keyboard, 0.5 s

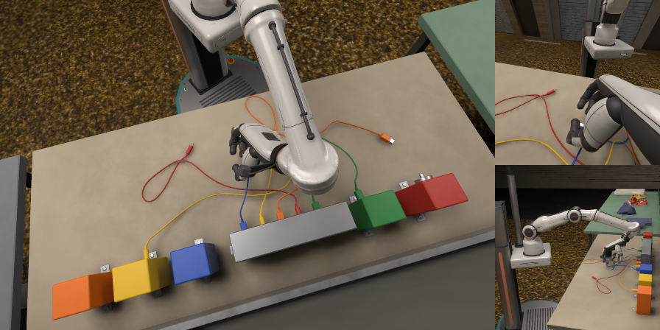R -66 639 232, -49 86 -14, -18 5 98, 14, tips 25 41 155, 24 92 157, 9 61 106, -14 57 94, -30 55 84. Base. Camera 1510, -4 94 33, 100 4 0

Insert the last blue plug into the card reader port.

> a3 f19 w1 x1
